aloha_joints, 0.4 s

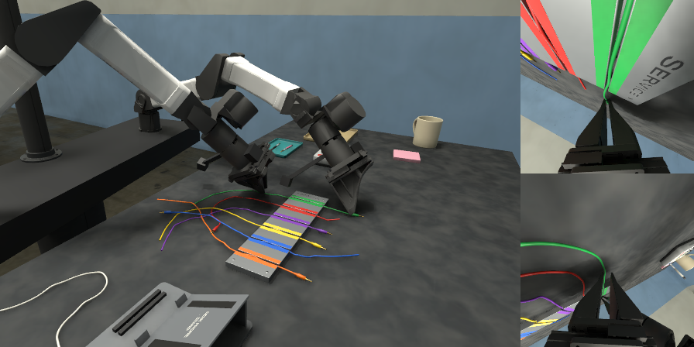R joints 43 49 85 3 101 58, 494 104 16, 63 32 -71, 14 85 52, 12. L joints 15 76 33 24 79 30, 700 76 14, 65 -37 -66, 0 88 -48, 5. Camera 699 -570 361, -27 88 -40, 95 31 2
[0.257, 1.323, 0.577, 0.412, 1.381, 0.529, 0.06, 0.742, 0.848, 1.476, 0.048, 1.760, 1.005, 0.16]

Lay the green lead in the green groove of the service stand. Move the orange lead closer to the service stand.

[0.249, 1.323, 0.598, 0.367, 1.365, 0.588, 0.04, 0.742, 0.848, 1.476, 0.048, 1.760, 1.005, 0.16]
